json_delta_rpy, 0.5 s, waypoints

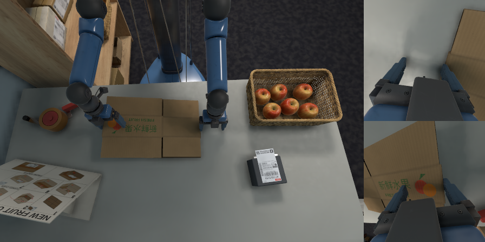R 553 -222 98, 21 15 -97, -1 -99 -15, 94. L 556 221 16, 21 1 -98, 0 -100 -1, 91. Base. Camera 791 98 879, -30 -2 -95, 3 100 -3

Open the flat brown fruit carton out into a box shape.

{"right": {"position": {"x": -11.1, "y": 26.7, "z": 57.1}, "rotation": {"roll": 0.8, "pitch": -0.1, "yaw": 0.2}}, "left": {"position": {"x": -13.5, "y": -25.2, "z": -0.4}, "rotation": {"roll": -0.8, "pitch": -0.2, "yaw": -0.1}, "grip": 1.00}, "base": {"forward": -0.1, "left": -0.5, "turn_left": 0.0}}
